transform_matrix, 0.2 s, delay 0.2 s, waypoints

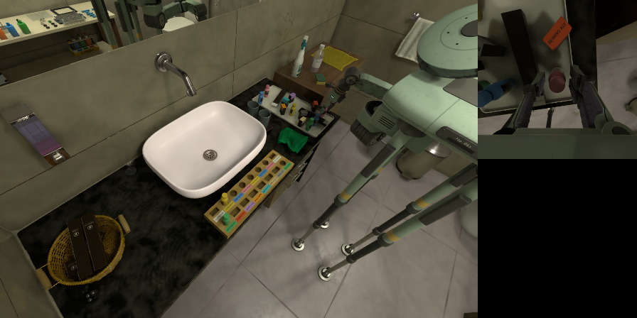R 535 -186 60, 21 1 -98, 4 -100 0, 44. Base. Camera 38 905 864, 46 -42 -78, -60 -80 7
matrix: 0.977 0.038 0.208 0.535 0.038 -0.999 0.007 -0.186 0.208 0.001 -0.978 0.060; gripper: 0.044
base: 0.000 0.000 0.000

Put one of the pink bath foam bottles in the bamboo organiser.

matrix: 0.977 0.038 0.208 0.535 0.037 -0.999 0.007 -0.186 0.208 0.001 -0.978 0.060; gripper: 0.024
